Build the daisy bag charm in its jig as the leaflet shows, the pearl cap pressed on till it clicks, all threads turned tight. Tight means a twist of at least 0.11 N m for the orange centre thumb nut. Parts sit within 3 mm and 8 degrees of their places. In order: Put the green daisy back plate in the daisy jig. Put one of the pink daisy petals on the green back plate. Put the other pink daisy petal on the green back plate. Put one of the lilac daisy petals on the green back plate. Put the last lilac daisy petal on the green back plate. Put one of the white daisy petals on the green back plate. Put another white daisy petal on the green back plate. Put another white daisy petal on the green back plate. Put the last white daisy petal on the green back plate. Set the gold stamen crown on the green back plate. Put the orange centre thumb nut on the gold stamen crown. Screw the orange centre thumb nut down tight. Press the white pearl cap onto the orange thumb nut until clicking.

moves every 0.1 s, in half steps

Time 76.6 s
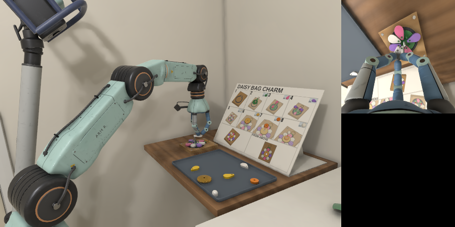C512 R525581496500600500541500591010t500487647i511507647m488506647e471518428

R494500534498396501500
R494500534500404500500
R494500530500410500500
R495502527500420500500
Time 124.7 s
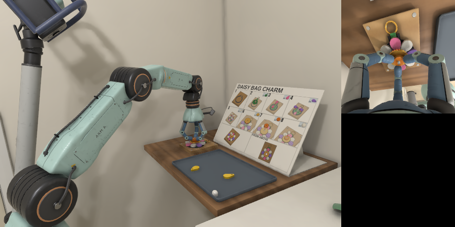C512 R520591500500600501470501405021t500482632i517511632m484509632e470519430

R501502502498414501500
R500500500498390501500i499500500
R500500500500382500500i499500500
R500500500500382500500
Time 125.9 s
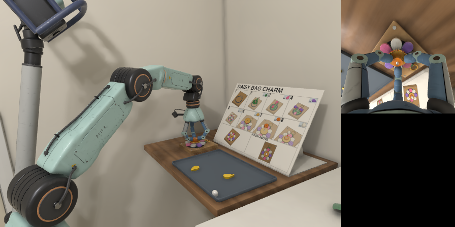C512 R520591500500600500573499569026t500479632i518512632m483510632e470519430

R500500500500382500500m499500500
R498500501500382500500
R500500500498380501500
R500500500498380501500i500499500m499501500
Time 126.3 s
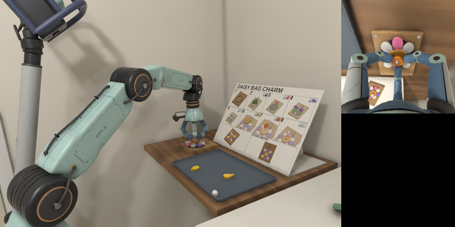C512 R520591500500600500493500600026t500479632i518512632m482510632e470519430

R500500500498380501500
R500500500500382500500
R500500500500380500500i501500500
R500500500499382498500
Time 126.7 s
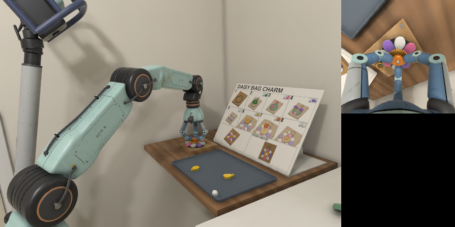C512 R520591500500600501418500558027t500479632i518511632m481511632e470519430

R500500500499380498500
R500500500498380501500
R500500500498382501500i500499500
R500500500500386500500t500505500i496497500m504498500
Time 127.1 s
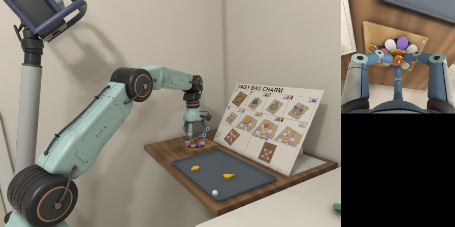C512 R520591500500600500404500474027t500479632i519511632m481511632e470519430

R500498500500402500500
R500500500500424500500i500500501m504498500
R501502502500458500500t500498500i501500499m504498500
Rm504498500
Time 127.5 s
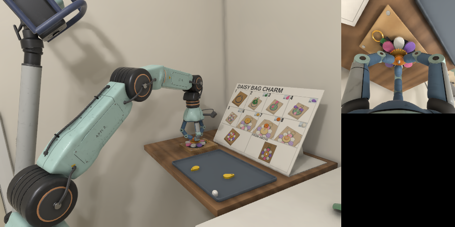C512 R520591500500600501426501433021t500482632i518512633m486509633e470519430

R500502500t500499500i498498499m501499499
Rt500503499i494496498m503498498
Rt500504498i494496497m503498497
Rt500503499
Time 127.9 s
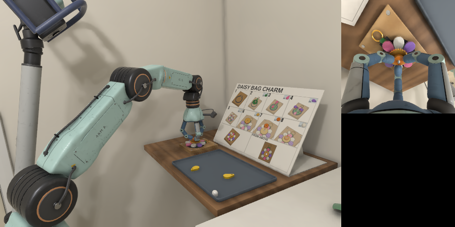C512 R520591500500600501426501433020t500482632i517511633m486508632e470519430

R501502502500504500500i495496497
R501502502500528500500
R501502502500558500500
R500502500500588500500
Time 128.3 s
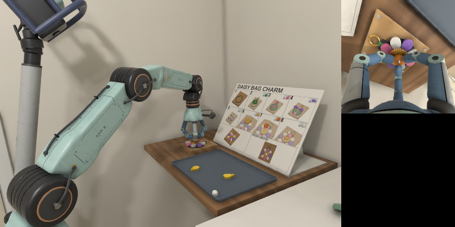C512 R520591500500600501409501458020t500482632i517510633m486508632e470519430

R500504500500608500500
R500504500500616500500
R500502500500618500500
R500504500500618500500
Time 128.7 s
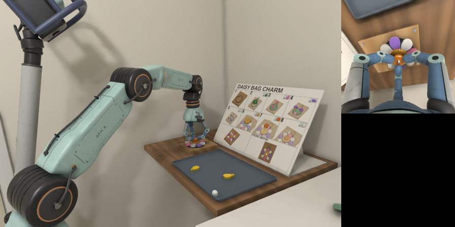C512 R521591500501600500409500542020t500482632i517510632m486508632e470519430

R498504501502618499500
R498504501503620501500
R498504501503618501500i494499497
R498504501500618500500
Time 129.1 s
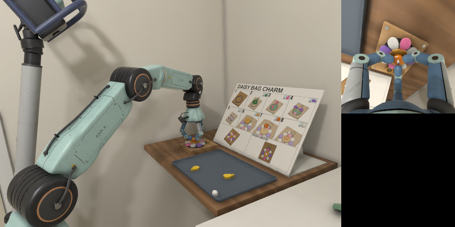C512 R521591500501600501475500597020t500482632i517510632m486508632e470519430

R499504503500620500500
R497504503503620501500
R497504503503618501500t500504498i494497497m505497497
R497504503502618499500
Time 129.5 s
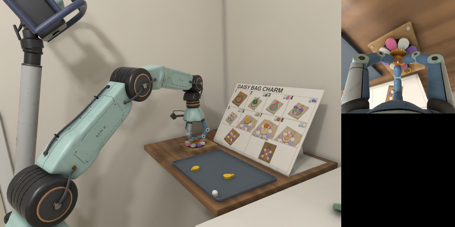C512 R521591499500600500560499580020t500481632i515510632m485507632e470519430

R498504505500618500500t500505498i494496497m508497496
R498504505503618501500
R500504504503618501500
R498504505502620499500
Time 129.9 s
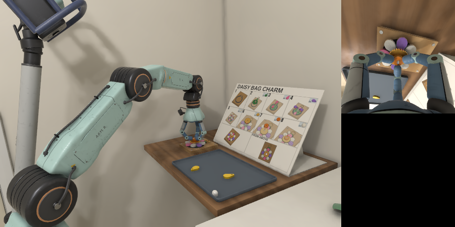C512 R521591499500600500600500505020t500482632i515511632m485507632e470519430

R498504505500620500500
R500504504502620499500
R500504504502620499500
R500504504502620499500
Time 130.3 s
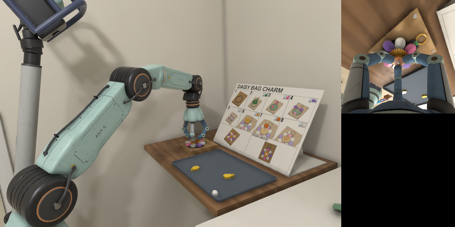C512 R520591499500600500567500425019t500482632i515511633m485508632e470518430

R500504504502618499500
R500504504502620499500
R501504504500616500500t500503498i496496497m506497497
R501504504501598502500t500501499i498499499m502499499
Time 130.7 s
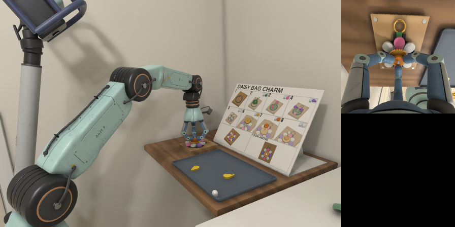C512 R520591500500600500487500401019t500483632i516511633m486509632e470519430

R501504504502572499500t500499500i500501500m499500500
R501504504500514500500t500496500i502502500m497501500
R501504502500456500500
R501504502500414500500
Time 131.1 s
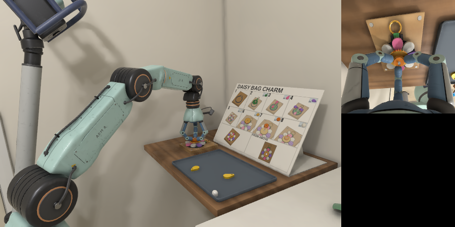C512 R520591500500600501490501401025t500479632i517513632m483510632e470519430

R500502500500390500500m498500500
R500500500498382501500m499500500
R500500500498380501500
R500500500500380500500
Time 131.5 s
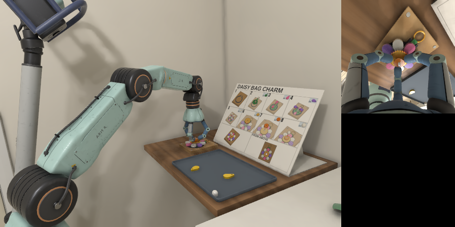C512 R520592500500600500570500428027t500479632i518513633m481510632e470519431

R500500500500382500500m501500500
R500500500500380500500
R501500502500380500500
R503500501498380501500m502501500
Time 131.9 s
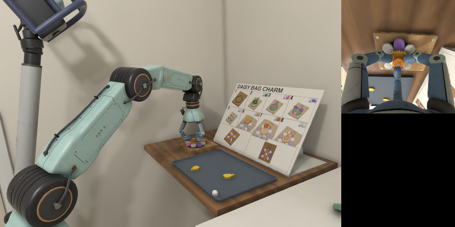C512 R520591500500600501600500509027t500479632i518512633m481509633e470519430

R503500501498382501500
R500500500500382500500
R499500498500382500500
R500500500498380501500
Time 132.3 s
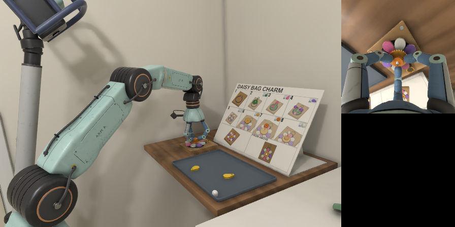C512 R520591500500600501557499582026t500479632i518512633m482510633e470519430

R501500502498380501500
R498500501500380500500t500500501i500499500m499500500
R500500500500382500500
R500500500499382498500
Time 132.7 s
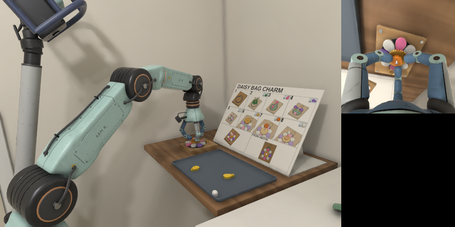C512 R520591500500600501472499596026t500478633i518512632m482510633e470519430

R500500500497382499500
R500498500498380501500
R501500502498382501500
R500502500500380500500
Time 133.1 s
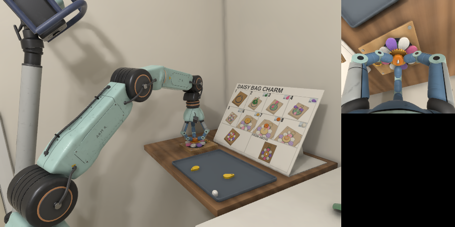C512 R520591500500600500408500538026t500479633i518512632m482510633e470519431

R500500500500382500500
R500500500500380500500
R500500500498384501500t500505500i496497500m504498500
R500500500498402501500
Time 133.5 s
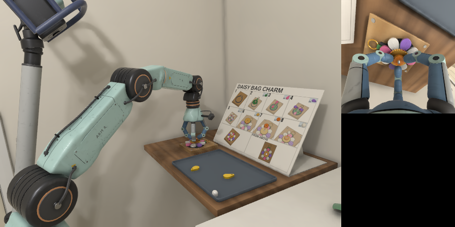C512 R520591500500600500411500455023t500481633i517511633m483510633e470519431

R500500500500424500500t500505500i501499500m504498500
R500500500500458500500t500499500m504498500
Rm504498500
Rt500501499i497497499m501499499
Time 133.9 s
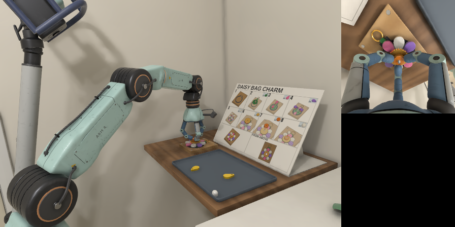C512 R520591500500600500426500433021t500481633i518511633m486508633e470519431

Rt500504498i494495497m504498497
hold
Rt500504498m504498497
R501502502502504499500
R501502502502528499500i495496497
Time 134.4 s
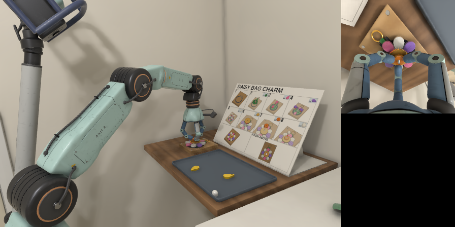C512 R520591500500600501423501436019t500483632i517511633m487508632e470519430

R500504500500558500500
R500504500500586500500
R500504500500608500500i494497497
R500504500500618500500
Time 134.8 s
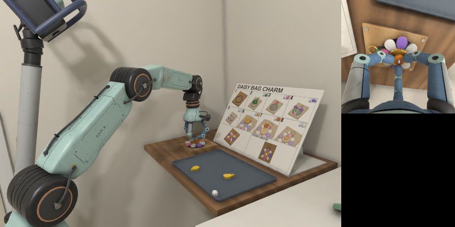C512 R520591500501600501401501488019t500483632i518510633m487508632e470519430

R500504500500618500500
R498504501501620502500
R498504501503620501500
R498504501502620499500
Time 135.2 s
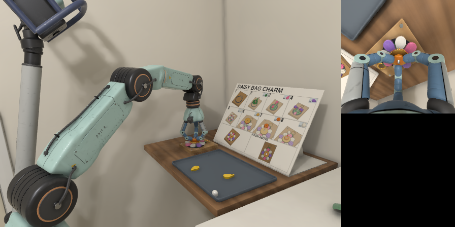C512 R521591500501600501436500577019t500482632i517510633m487508632e470519430

R498504501500618500500
R497504503501620502500
R497504503503620501500
R497504503502620499500
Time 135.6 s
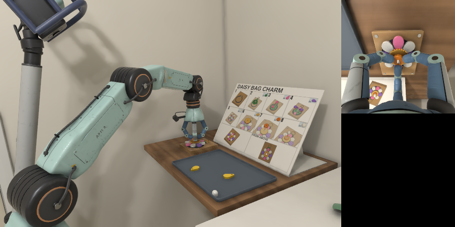C512 R521591499501600501519499598019t500482632i517510633m486507632e470519430

R497504503500618500500t500505498i494498497
R497504503501618502500i493497496m505497497
R498504505503620501500t500506497m507497496
R498504505502620499500t500507497i493496495m508497496
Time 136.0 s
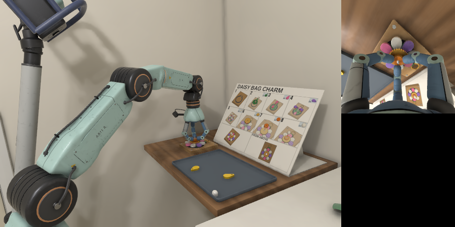C512 R521591499500600500588500547019t500482632i515511632m485507632e470519430

R498506505502620499500
R498506505502620499500t500508496i492494494m510496494
R500504506502620499500
R500504506502618499500i491492493m512495493
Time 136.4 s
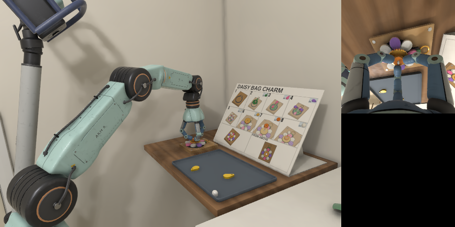C512 R520591499501600500593500462019t500482632i515512632m485507632e470519430

R500506506502620499500t500509495i490492492
R500506506502622499500i490491492m513494492
R502506506502618499500t500509494i489491491m514494491
R501506504502620499500
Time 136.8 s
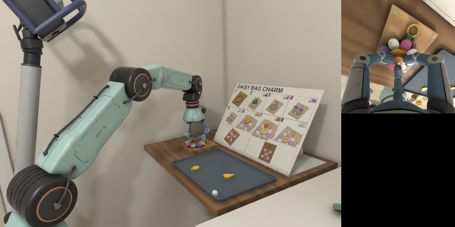C512 R520591500501600500529500404019t500483632i515512632m485508632e470519430

R501506504502616499500t500507496i490492493m511495494
R501504504501600502500t500503499i496497498m504498498
R501504504501572502500t500499500i500501500m499500500
R501506502500516500500t500496500i502502500m497501500
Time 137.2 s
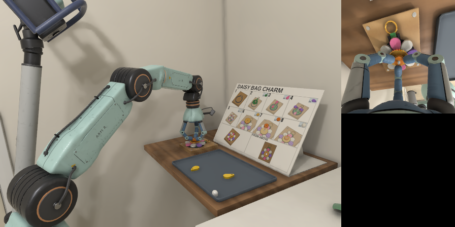C512 R520591500500600501468500405020t500483632i516512632m485509632e470519430

R501506502499462498500m497501500
R501504502500420500500
R501500502500398500500i502500500
R500498500500390500500i501500500
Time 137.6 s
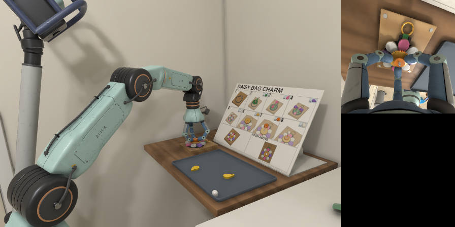C512 R520592500500600501529501404026t500479632i518513632m482509632e470519430

R500498500498388501500i499500500
R502500499498388501500
R502500499500386500500
R500500500500388500500
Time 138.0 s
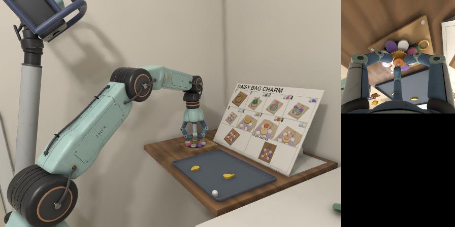C512 R520591500500600501590500457026t500479632i517513632m481509632e470519430

R500500500500388500500
R501500502498388501500
R500500500498388501500
R500500500500388500500m501500500
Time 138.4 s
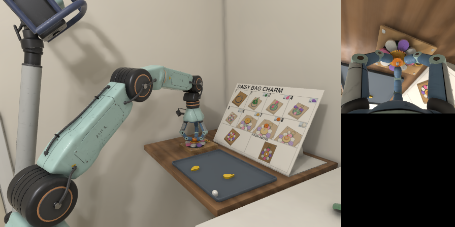C512 R520591500500600500592500539026t500479632i517513632m482510632e470519430

R500500500500388500500
R500500500498388501500i500499500
R500500500498388501500i501498500m499501500
R500500500500388500500
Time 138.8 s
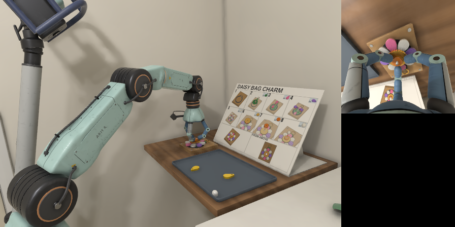C512 R520591500500600500533500594026t500479632i518512632m482510632e470519431

R500500500500386500500
R500500500499388498500
R500500500497388499500
R500500500498388501500
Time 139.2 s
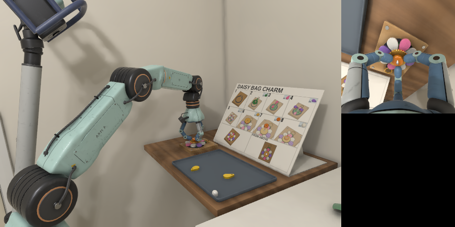C512 R520591500500600500452500588027t500479632i518511632m481511632e470519430

R500500500498388501500
R500500500500386500500
R498500501500392500500t500505500i496497500m504498500
R500500500500406500500
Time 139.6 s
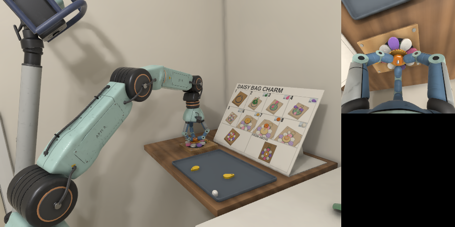C512 R520591500500600501403500525023t500481633i517510633m483510633e470519430

R500498500500428500500i496497500m504498500
R500500500500462500500t500498500i501499500m504498500
R501500502500488500500m504498500
Rm502499500
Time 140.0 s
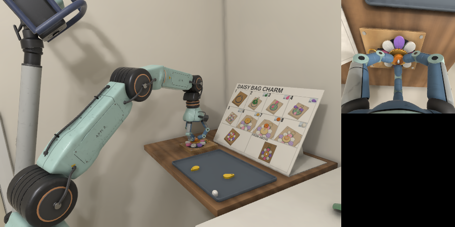C512 R520591500500600501400500501021t500480633i518510634m487508633e470519430

R500502500t500505498i493496496m504498497
Rm503498497
hold
R500500500500504500500
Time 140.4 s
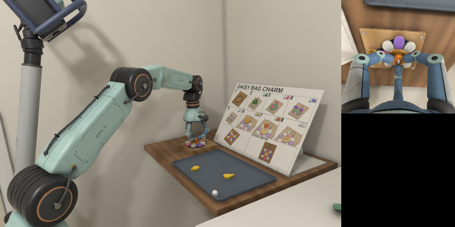C512 R520591500500600501400500501019t500481632i517510633m487508632e470519430

R500502500500528500500
R500504500500556500500
R500504500500586500500
R500504500500606500500
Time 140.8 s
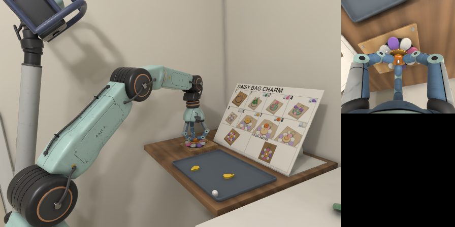C512 R520591500500600501412500547019t500482632i517510633m487508632e470519430

R498504501500614500500
R498504501500618500500
R498504501502618499500
R498504501503616501500
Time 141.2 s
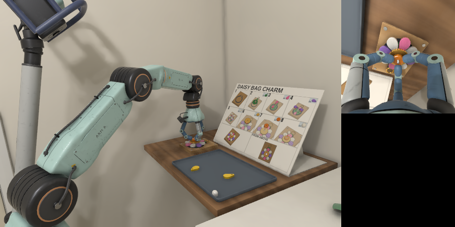C512 R521591500501600500479500598019t500481632i516510633m486508632e470519430

R499504503503618501500
R499504503501618502500
R497504503500618500500
R497504503502618499500
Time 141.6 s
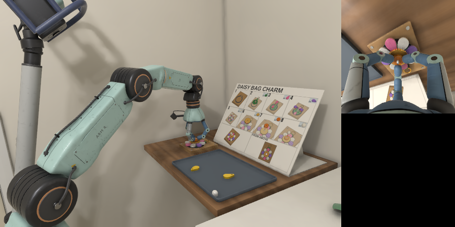C512 R521591499501600500561500579019t500481632i515510633m486508632e470519430

R497504503502618499500t500504498i494496496m506498496
R498504505503616501500
R500504504503608501500t500505498i494495496m508497495
R500504504500598500500m510496495
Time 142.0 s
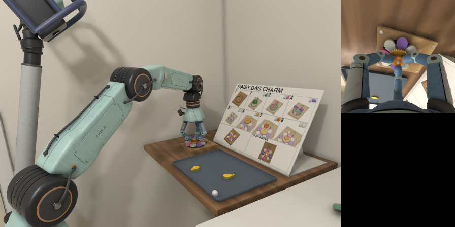C512 R521591499500600501600500509019t500482632i515510633m485509632e470519430

R498504505500582500500t500506497i493495495m510495494
R498504505502570499500
R500504504502566499500t500506497i491494494m512494493
R500504504500564500500
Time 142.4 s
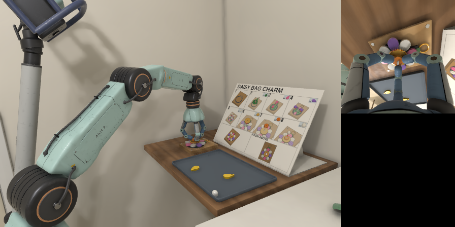C512 R520591499500600500591500458019t500482632i515510633m485509632e470519430

R500504504500564500500t500507496i490493493m513493492
R500504504500564500500t500508496i489492492m514493491
R500504504502564499500
R500504504502562499500t500508495i487492491m515492490
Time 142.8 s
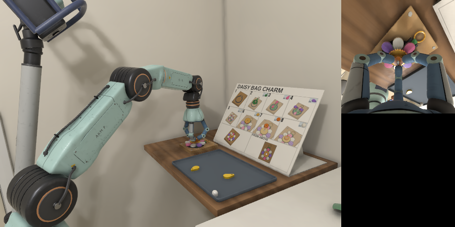C512 R520591499500600501561500421019t500483632i515510633m486510632e470519430

R500504504500554500500t500509495i486491490m515491489
R500504504500542500500i485491489m516490488
R500504504500524500500
Rm515490489
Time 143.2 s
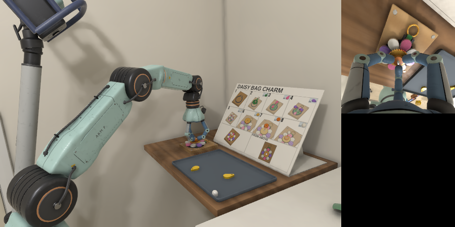C512 R520591499500600500539500408019t500483632i515510633m486510632e470519430

hold
hold
R500504504500524500500
R500504504502550499500
